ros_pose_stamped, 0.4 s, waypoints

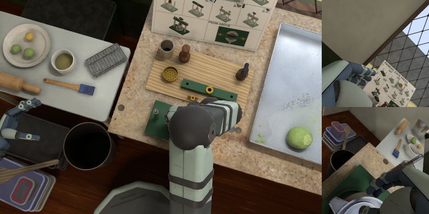R 388 -302 98, -18 0 -98, 61 78 -12, 22, tips 13 25 104, 21 56 104, 6 64 106, -8 35 50. L 481 61 350, -13 -99 5, -98 14 12, 81, tips 13 10 103, 18 -89 104, 3 -89 105, -11 -90 102. Base. Camera 249 -194 1093, 21 -7 -98, -33 -95 0
right_pose: {position: {x: 0.3882, y: -0.3022, z: 0.0978}, orientation: {x: -0.328, y: -0.940, z: 0.032, w: 0.086}}
right_gripper: {position: 0.0220}
right_thumb: {thumb_x: 0.0133, thumb_y: 0.0253, thumb_z: 0.1040}
right_index: {index_x: 0.0215, index_y: 0.0558, index_z: 0.1042}
right_middle: {middle_x: 0.0064, middle_y: 0.0641, middle_z: 0.1060}
right_ring: {ring_x: -0.0084, ring_y: 0.0352, ring_z: 0.0502}
left_pose: {position: {x: 0.4813, y: 0.0613, z: 0.3497}, orientation: {x: 0.484, y: -0.490, z: 0.443, w: 0.574}}
left_gripper: {position: 0.0806}
left_thumb: {thumb_x: 0.0126, thumb_y: 0.0103, thumb_z: 0.1033}
left_index: {index_x: 0.0178, index_y: -0.0890, index_z: 0.1043}
left_middle: {middle_x: 0.0033, middle_y: -0.0895, middle_z: 0.1053}
left_ring: {ring_x: -0.0106, ring_y: -0.0901, ring_z: 0.1021}
base: {forward: 0.0000, left: 0.0000, turn_left: 0.000}

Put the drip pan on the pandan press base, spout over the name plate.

right_pose: {position: {x: 0.4433, y: -0.3407, z: 0.1089}, orientation: {x: -0.560, y: -0.817, z: -0.035, w: 0.132}}
right_gripper: {position: 0.0547}
right_thumb: {thumb_x: 0.0127, thumb_y: 0.0048, thumb_z: 0.1052}
right_index: {index_x: 0.0204, index_y: 0.0735, index_z: 0.1057}
right_middle: {middle_x: 0.0053, middle_y: 0.0769, middle_z: 0.1044}
right_ring: {ring_x: -0.0083, ring_y: 0.0339, ring_z: 0.0557}
left_pose: {position: {x: 0.4825, y: 0.0587, z: 0.3494}, orientation: {x: 0.485, y: -0.491, z: 0.442, w: 0.573}}
base: {forward: -0.0001, left: -0.0002, turn_left: -0.001}
